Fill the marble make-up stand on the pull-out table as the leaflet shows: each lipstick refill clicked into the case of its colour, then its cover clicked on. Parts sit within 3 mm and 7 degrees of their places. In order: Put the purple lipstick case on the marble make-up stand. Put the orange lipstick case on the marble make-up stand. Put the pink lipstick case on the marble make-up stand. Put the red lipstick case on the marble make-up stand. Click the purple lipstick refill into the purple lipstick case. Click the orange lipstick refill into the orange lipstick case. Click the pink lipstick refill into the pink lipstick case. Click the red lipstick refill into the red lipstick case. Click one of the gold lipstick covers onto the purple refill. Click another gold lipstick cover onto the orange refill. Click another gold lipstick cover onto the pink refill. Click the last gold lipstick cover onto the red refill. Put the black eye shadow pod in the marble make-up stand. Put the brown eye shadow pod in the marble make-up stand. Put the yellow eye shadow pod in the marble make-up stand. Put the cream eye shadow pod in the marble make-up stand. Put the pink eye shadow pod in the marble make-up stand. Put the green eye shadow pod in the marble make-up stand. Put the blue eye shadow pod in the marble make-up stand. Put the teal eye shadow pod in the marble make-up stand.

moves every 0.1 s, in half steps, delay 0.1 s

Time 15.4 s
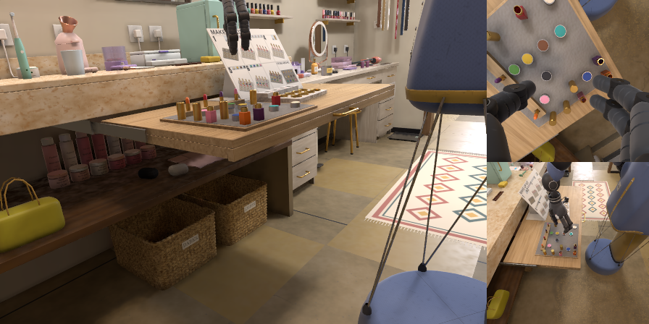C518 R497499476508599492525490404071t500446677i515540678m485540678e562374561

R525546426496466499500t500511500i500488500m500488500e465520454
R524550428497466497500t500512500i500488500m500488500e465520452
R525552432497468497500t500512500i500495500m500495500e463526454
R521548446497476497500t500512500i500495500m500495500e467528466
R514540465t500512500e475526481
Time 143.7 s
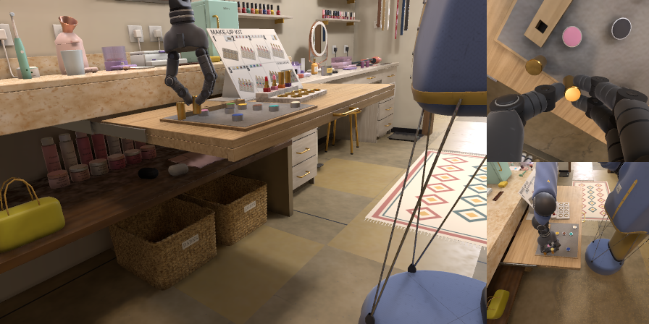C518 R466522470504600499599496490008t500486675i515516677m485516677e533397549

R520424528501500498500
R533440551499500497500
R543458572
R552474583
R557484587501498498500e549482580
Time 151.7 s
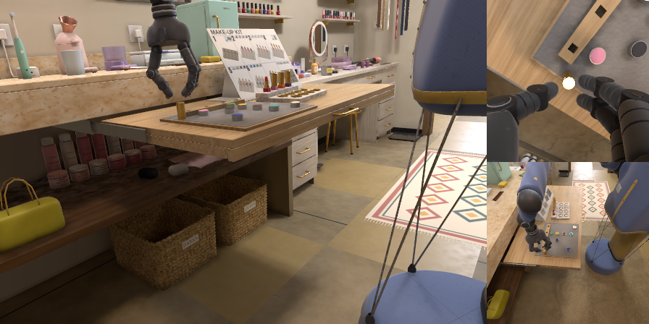C518 R454522478505600499599495491026t500475676i515523678m485524678e531400547

R500522500
R500542500
R501544498
R501528498
R503514499
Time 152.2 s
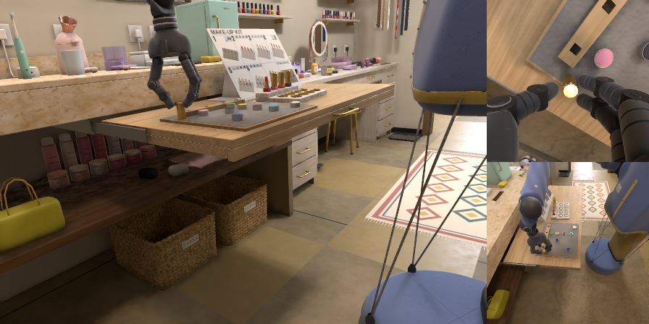C518 R454531478505600499599495491026t500475676i515523678m485524678e529406547

hold
hold
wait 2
Rt500503500i500496500m500496500
Rt500504500i500495500m500495500
Rt500504500i500495500m500495500
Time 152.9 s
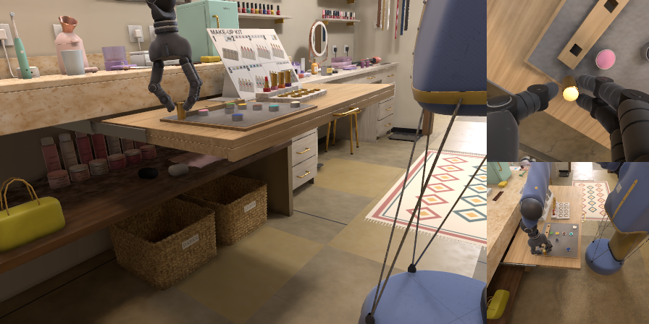C518 R454531479505600499599495491019t500478676i515520678m485520678e529406548

Rt500504500i500495500m500495500
Rt500504500i500495500m500495500
Rt500504500i500495500m500495500
Rt500499500i500499500m500494500
Rt500508497i500493497m500493497
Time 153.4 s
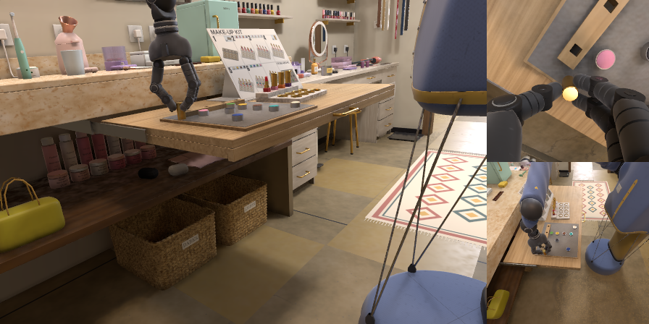C518 R454531479505600499599495491013t500480677i515516678m485515679e529406548

R501498498t500519492i500486494m500486494
Rt500523489i500483492m500485492
Rt500518492i500487495m500488495
Ri500486495m500487495
Rt500518492i500485494
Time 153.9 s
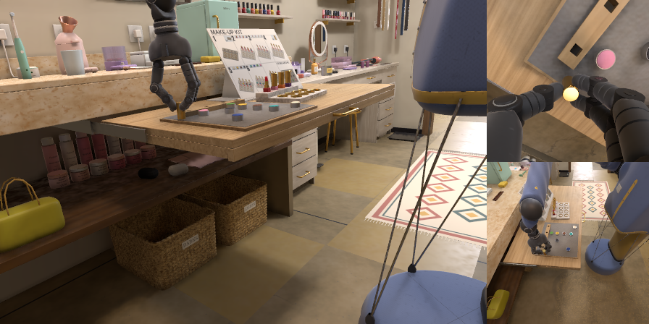C518 R454531478505600499599495491009t500483676i515515678m485514678e529406548

Rm500486494
hold
Rt500519492i500484494m500485494
Rt500519491i500483493
R501492498t500520491m500484493
R501466498t500521491i500482493
R504436501t500521490m500483492
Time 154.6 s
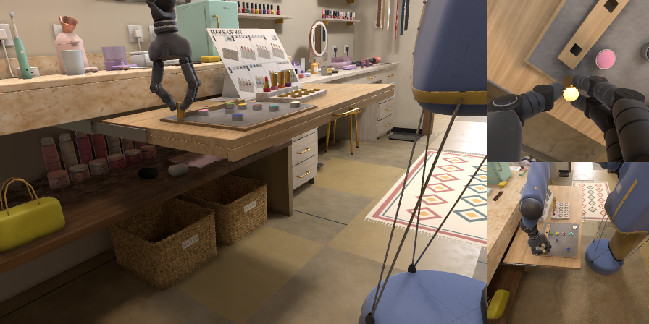C518 R454530478505600499599495491009t500483676i515515678m485514678e529405547

R513414511i500482492
R524406523t500522490i500481492e533440515
R540418543t500523489i500480491m500482492
R555440563501500498500t500524488m500481492
R565464575
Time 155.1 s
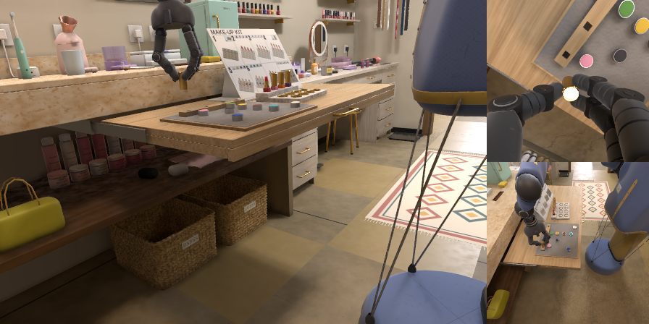C518 R462507488504600500599496490008t500484676i515515678m485514677e540390558

R569482578
R570490581501498498500
R572492581e555486580
R572494579e557488576
R572494579501500496500e559494575
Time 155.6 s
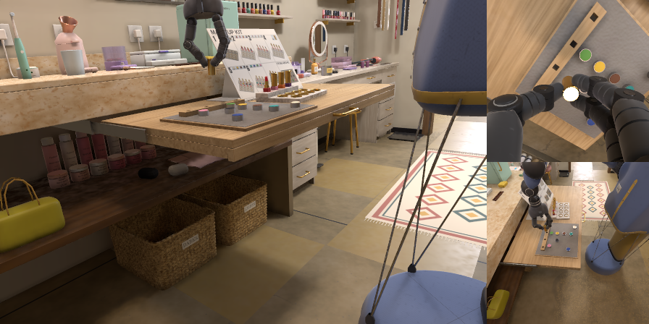C518 R479504509504600500600496491008t500484675i515515678m485514678e556385582

R572494581e562496574
R570496581e564496572
R570496579e569496570
R572494579e574500569
R572494581501498498500e575502566
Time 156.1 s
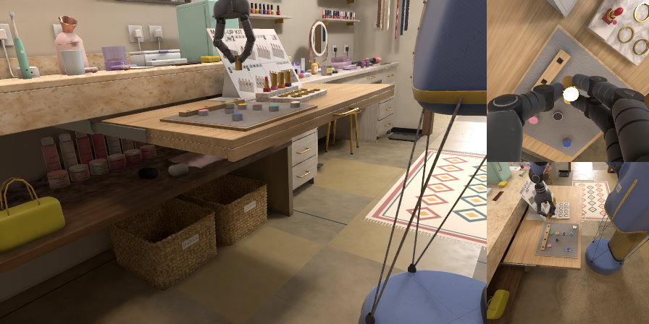C518 R500503534505600500600495491008t500484675i515515678m485514678e576383602

R570496581e574504561
R567502576e572508556
R562510567501500496500e565512552
R543520546e538518536
R522522522e516518522
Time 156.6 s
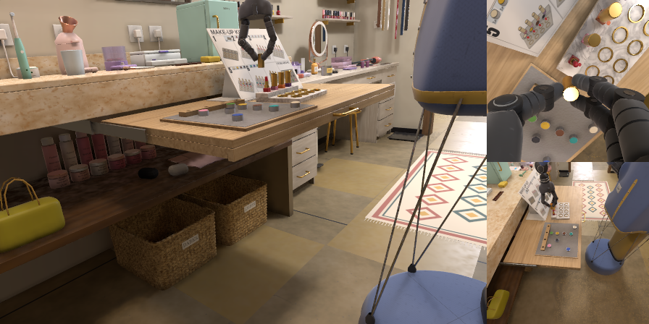C518 R517506554506600499600494492008t500484675i515515678m485514678e594385617

R508514507e503512510
Re499504502
hold
hold
R499518496
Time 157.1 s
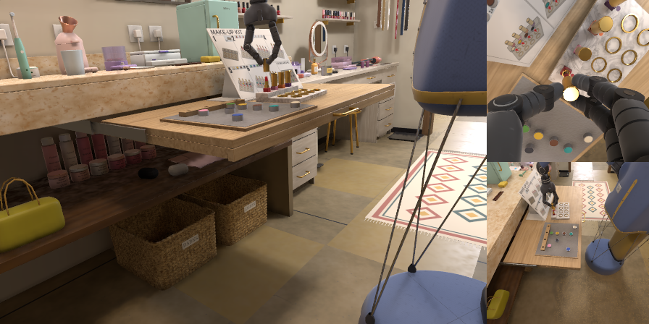C518 R518508555507600500599493492008t500484675i515515678m485514678e595386618

R496536494502500501500
R497544497
R499540497
R503534497
R503526497e490514503
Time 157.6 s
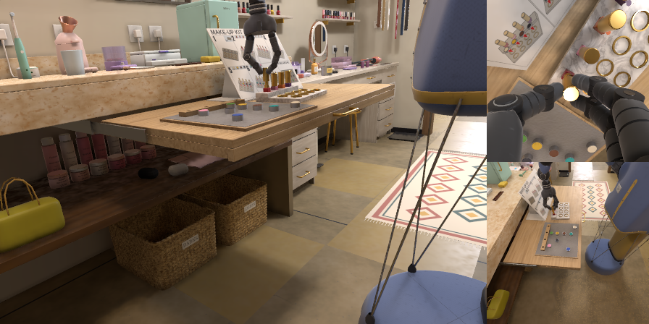C518 R517519555507600501599493492008t500484675i515515678m485514678e590393619

R501518496i500479491
R499514497
R501512498
R503514499
hold
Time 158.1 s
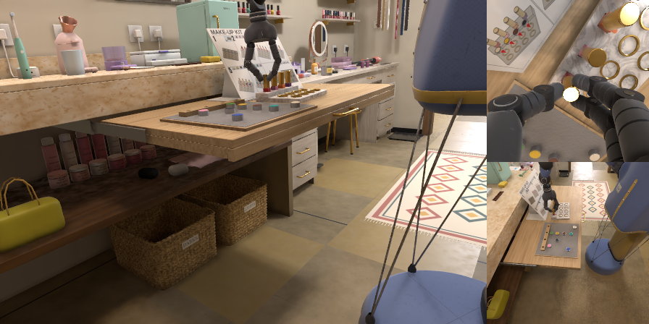C518 R517522555507600501599493492008t500484675i515515678m485514677e588394619

R501510498
R501496498
R501482498
R501482496
hold
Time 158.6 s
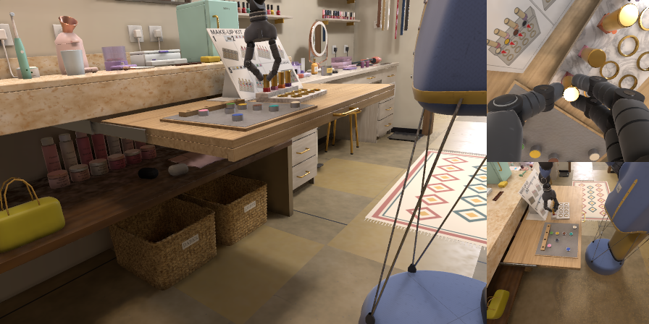C518 R517520555507600501599493492008t500484675i515515678m485514678e589393619

hold
R501496498
hold
hold
R501504498t500517492i500486494m500486494
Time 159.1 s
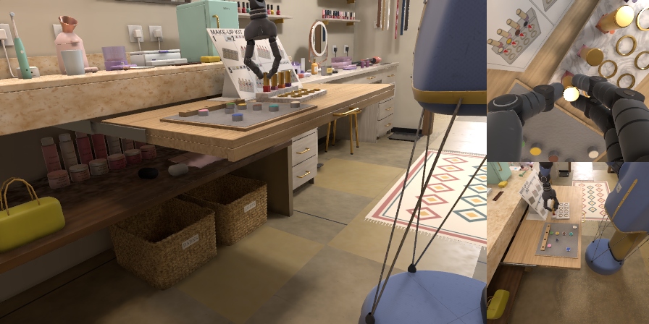C518 R517520555507600501599493492008t500484675i515515678m485514678e589393619

R501510498t500505498i500496498m500496498
R501508496t500499500i500501500m500501500
Rt500498500i500502500m500502500
Rt500497500i500503500m500503500
R501492498t500496500i500505500m500505500
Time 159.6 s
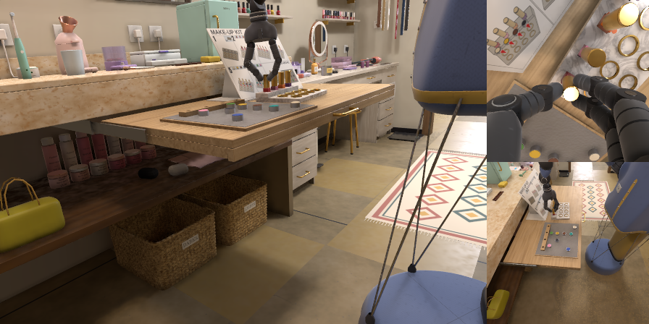C518 R517521555507600501599493492014t500481676i515518678m485517678e589394619

R501468498t500493500i500507500m500508500
R497444495t500495501i500505500m500506500e514470490
R493442478500498500500t500498501
R482452458500494500500t500500501
R470470433500492500500
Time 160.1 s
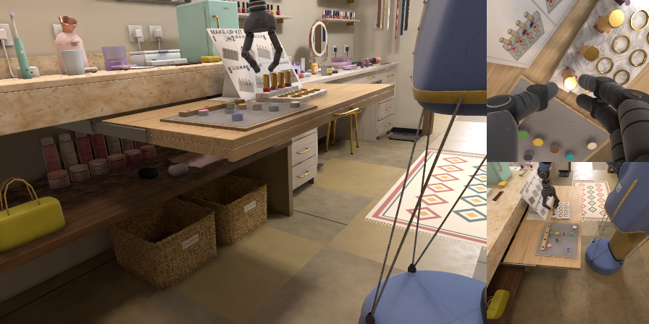C518 R516511552506600500600494493026t500475677i515524678m485524678e589387615

R458484412502492501500e436488447
R454496400500492500500e426492439
R454502398499490502500e426500439
R454504398499490504500e428506440
R456506400499490502500e431508436
